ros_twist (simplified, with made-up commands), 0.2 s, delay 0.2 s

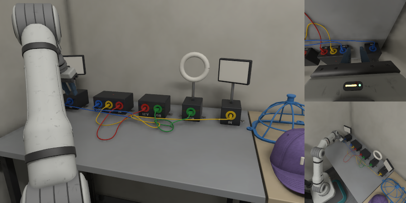R 578 423 128, 41 4 -91, -11 99 -1, 28. Base. Camera -197 -316 417, 87 38 -32, 40 -92 -2

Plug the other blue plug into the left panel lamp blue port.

twist: {linear: {x: 0.052, y: -0.245, z: -0.016}, angular: {x: 0.00, y: 0.00, z: 0.00}}
gripper: {position: 0.028}
cmd_vel: {linear: {x: 0.000, y: 0.000}, angular: {z: 0.00}}
